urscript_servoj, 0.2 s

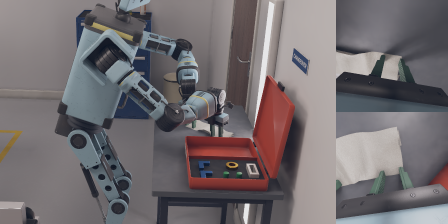R joints 64 14 -57 81 -137 91 7, 522 -67 14, 11 9 -99, 69 -72 1, 36. L joints 95 18 -108 103 -114 78 -45, 404 60 15, 11 10 -99, -68 73 0, 36. Torso joints 470. Base. Camera 231 -2024 887, 3 93 -36, 100 -1 4
servoj([1.1232, 0.2462, -0.9907, 1.4156, -2.3878, 1.5815, 0.1160]) # right
rq_move(171) # right
servoj([1.6516, 0.3107, -1.8897, 1.7921, -1.9982, 1.3567, -0.7925]) # left
rq_move(172) # left
set_torso([0.470])
set_base([0.000, 0.000, 0.0000])

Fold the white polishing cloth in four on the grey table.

servoj([1.1217, 0.2434, -0.9919, 1.4191, -2.3860, 1.5831, 0.1213]) # right
rq_move(194) # right
servoj([1.6506, 0.3047, -1.8899, 1.7783, -1.9992, 1.3528, -0.7983]) # left
rq_move(249) # left
set_base([0.000, 0.000, 0.0001])
